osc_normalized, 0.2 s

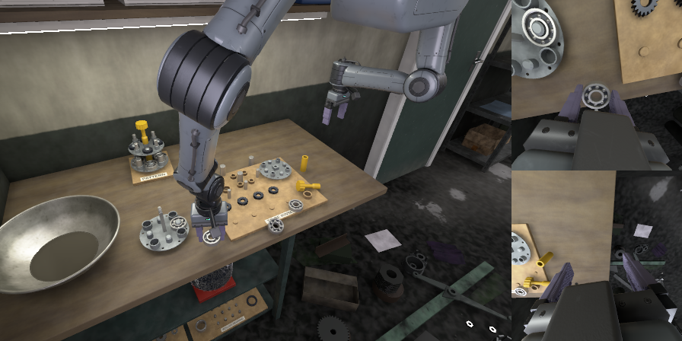R 273 -281 1001, 0 0 -100, 0 -100 0, 94. L 134 435 880, 8 -5 -100, -53 -85 0, 51. Base. Camera -345 695 1519, 60 -53 -60, -63 -77 4

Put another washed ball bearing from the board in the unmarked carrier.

[0.000, 0.000, 0.000, 0.000, 0.000, 0.000, -1.00, 0.142, 0.159, 0.037, -0.001, -0.004, -0.210, 0.12, 0.000, 0.000, 0.000]
